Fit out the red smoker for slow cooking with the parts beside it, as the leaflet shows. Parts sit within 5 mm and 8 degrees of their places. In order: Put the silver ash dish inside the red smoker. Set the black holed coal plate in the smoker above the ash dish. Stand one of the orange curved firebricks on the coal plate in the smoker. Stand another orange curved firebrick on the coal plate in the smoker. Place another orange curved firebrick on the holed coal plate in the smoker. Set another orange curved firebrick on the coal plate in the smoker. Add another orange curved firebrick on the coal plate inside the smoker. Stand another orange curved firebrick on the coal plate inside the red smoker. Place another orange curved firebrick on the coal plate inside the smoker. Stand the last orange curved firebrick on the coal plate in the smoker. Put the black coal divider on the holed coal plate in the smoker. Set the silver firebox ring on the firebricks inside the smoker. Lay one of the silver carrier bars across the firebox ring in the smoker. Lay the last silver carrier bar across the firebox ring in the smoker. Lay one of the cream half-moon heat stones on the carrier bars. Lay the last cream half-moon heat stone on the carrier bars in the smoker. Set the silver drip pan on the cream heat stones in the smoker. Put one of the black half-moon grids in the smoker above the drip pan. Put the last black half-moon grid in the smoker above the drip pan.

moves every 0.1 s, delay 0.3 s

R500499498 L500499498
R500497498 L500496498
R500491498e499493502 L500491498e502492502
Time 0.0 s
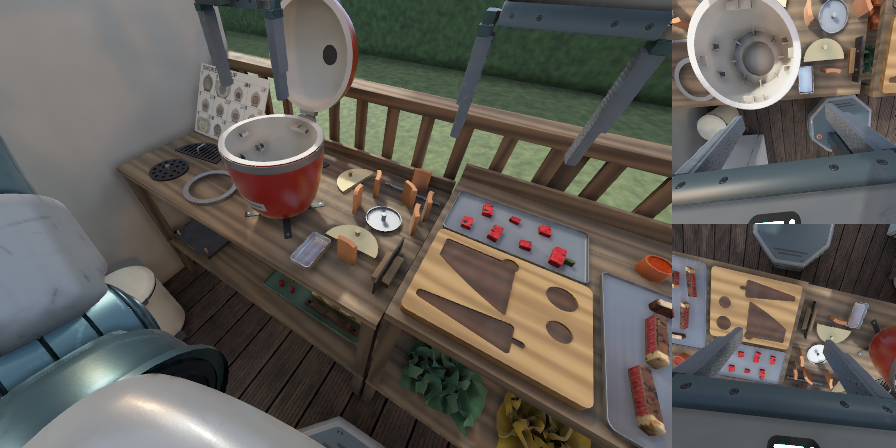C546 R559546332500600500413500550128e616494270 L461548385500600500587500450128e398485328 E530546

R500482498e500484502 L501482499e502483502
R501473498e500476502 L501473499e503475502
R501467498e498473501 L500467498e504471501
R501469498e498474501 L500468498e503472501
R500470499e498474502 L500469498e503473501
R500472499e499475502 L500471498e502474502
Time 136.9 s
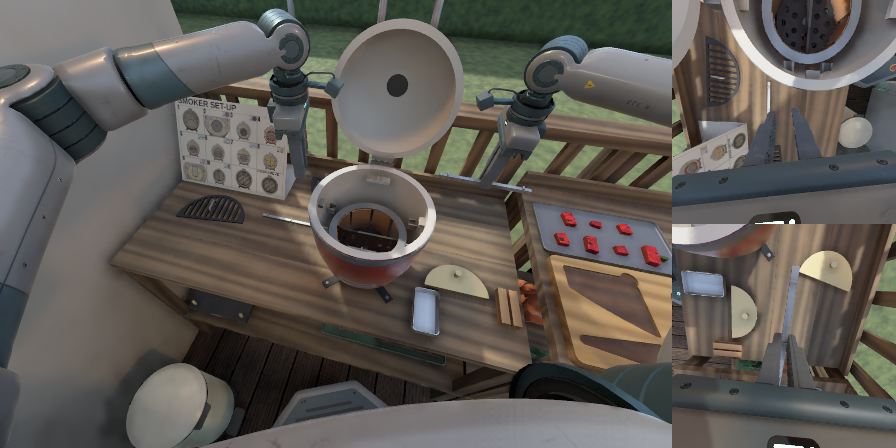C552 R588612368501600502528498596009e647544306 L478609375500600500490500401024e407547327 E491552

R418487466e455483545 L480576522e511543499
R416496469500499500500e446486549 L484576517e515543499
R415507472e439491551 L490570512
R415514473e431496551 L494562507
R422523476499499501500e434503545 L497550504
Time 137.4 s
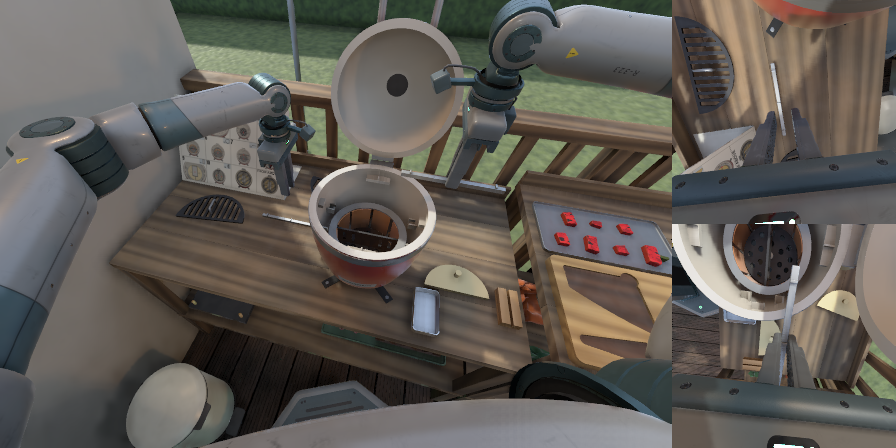C552 R558598353500600501526499596009e635535319 L466639387500600499474499403024e407563326 E491552

R432530478 L498540501
R452540484 L499530500
R472547490 L500522499
R489548495 L500513500
R496542498
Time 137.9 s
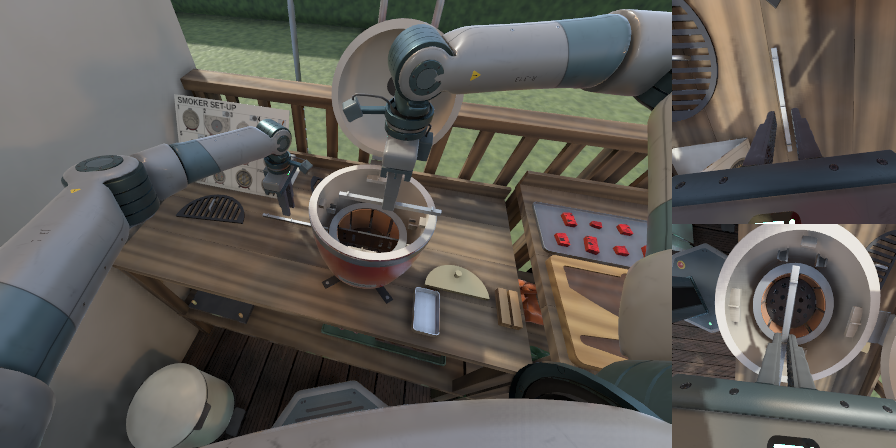C552 R526605343501600501525499597009e609533338 L463665391500600499474500403024e413577325 E491552

R499533499
R499525499e496514502
R499515498e499507501 L499499498
R499507498e497503501
hold
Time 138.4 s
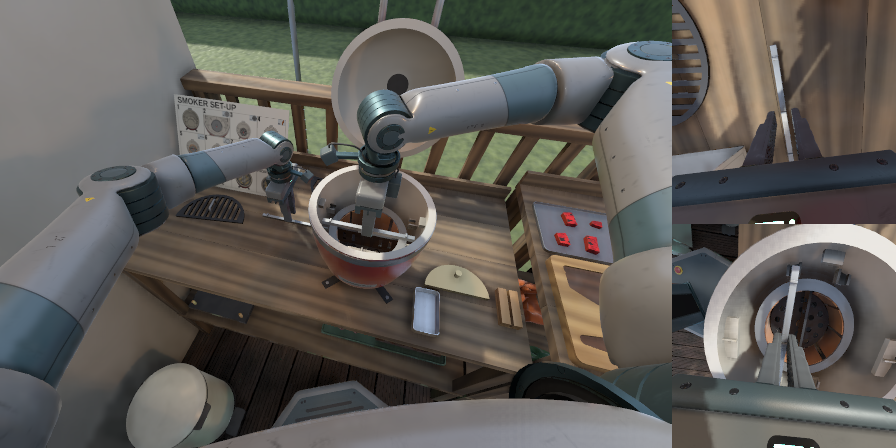C552 R519624340500600500525500597009e602545343 L463672391500600500474500403024e414581324 E491552

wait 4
R500499499
hold
hold
R500501500 L500507499500500501505
R500503500 L501514500
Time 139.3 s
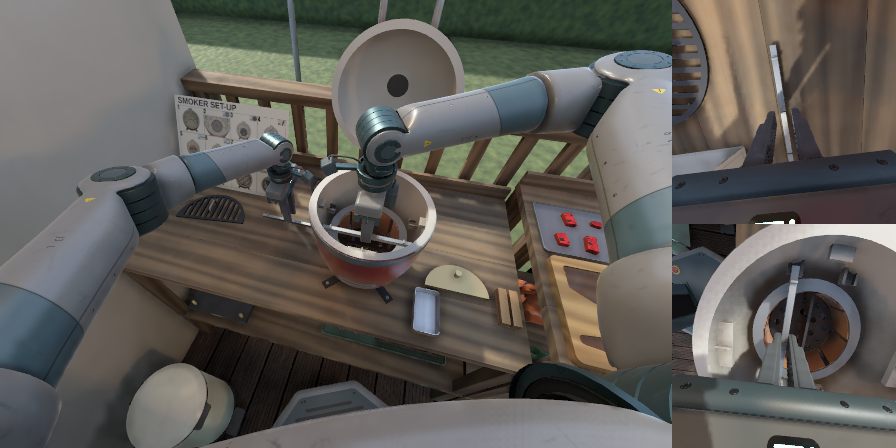C552 R519628340500600500525500597009e602547343 L463672391500600500474500403024e414581324 E491552

R500506500 L501519499
R500508499 L501517499
R500509499 L500512498
R499509499
R499506499
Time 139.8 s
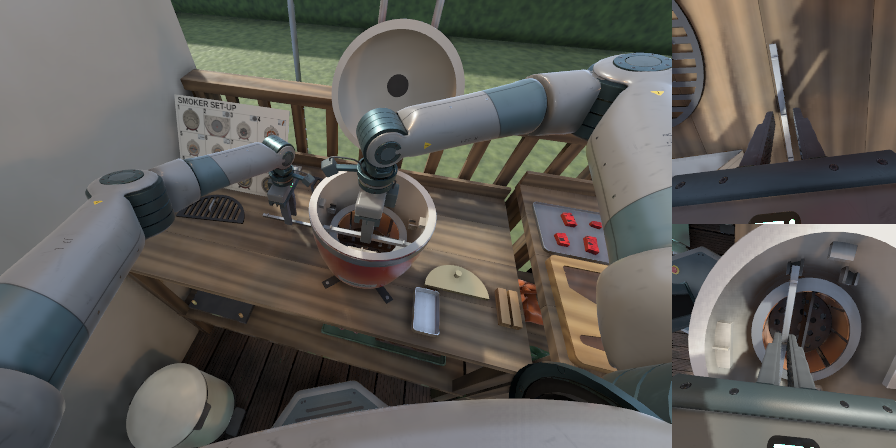C552 R519630341500600500525500597009e602548343 L463676391500600500474500403029e417583324 E491552

hold
R500500499
L499499499
hold
hold
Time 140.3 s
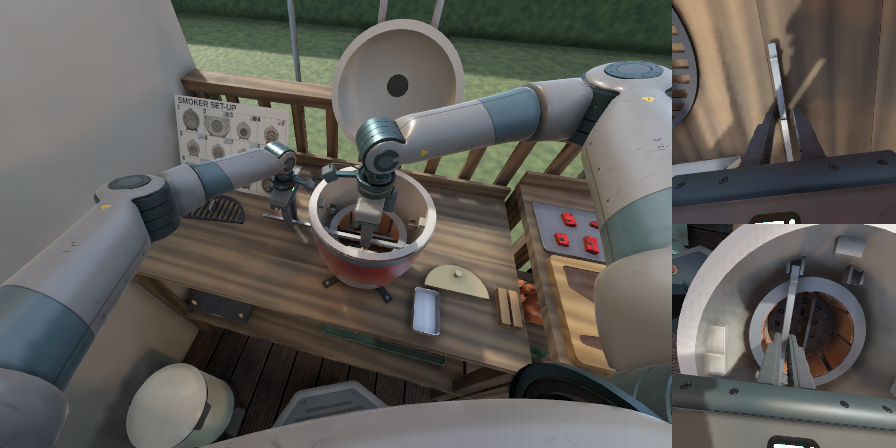C552 R519633341500600500525500597009e602550343 L463679391499600500474500403029e418585324 E491552

R500499499
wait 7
R499499499500500500510 L500499499500500500470
R499499499500500500507
hold
hold
R500496499 L500496499
R500486499 L499485498
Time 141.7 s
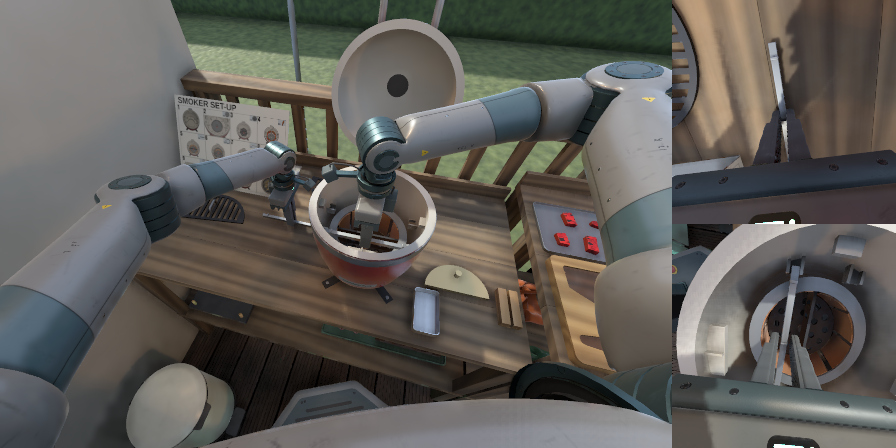C552 R519633341500600500525500597016e602550343 L463679391499600500474500403009e418585324 E491552

R503474500 L499469498
R512460503 L499449498
R525451508 L500433498
R541448514 L501421498e486458507
R555451518e551475468 L502414498e488452507
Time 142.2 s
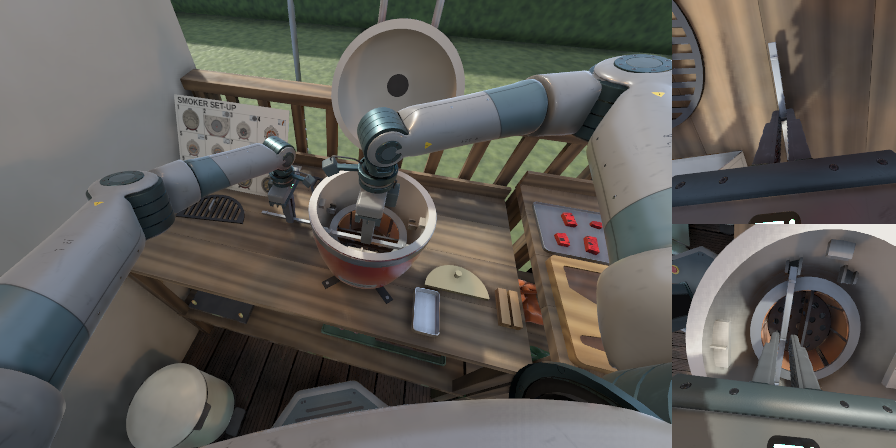C552 R519628341500600500525500597016e602548343 L463673391499600500474500403009e416583324 E491552

R566460520e557483461 L504411498e493450507
R573470521e558492456 L506410498e498452505
R577482519e556502454 L509411498e504453506
R578492520e552508453 L515413496e509454507
R578501522501500499500e544511456 L527420490e518457505
